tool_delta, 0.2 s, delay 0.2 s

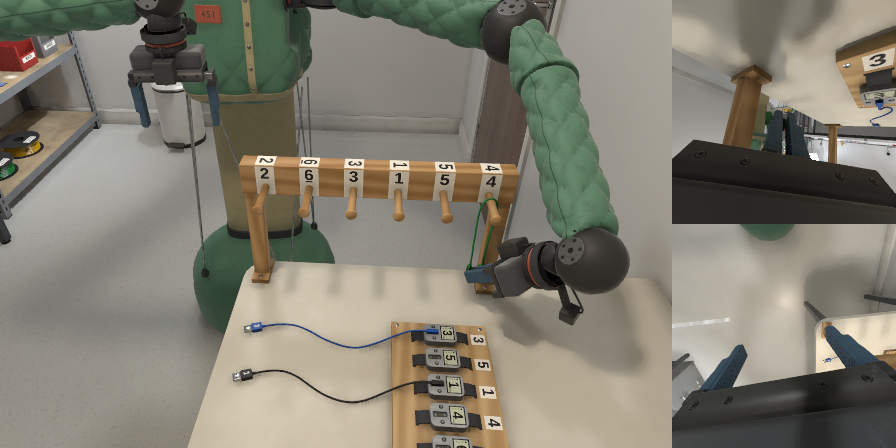R -272 382 826, 0 100 0, 100 0 4, 110. L 228 574 633, -50 64 58, -79 -6 -61, 6. Camera 1419, 0 60 80, 100 1 0

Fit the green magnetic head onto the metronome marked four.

R500500500 L498519475500507496499
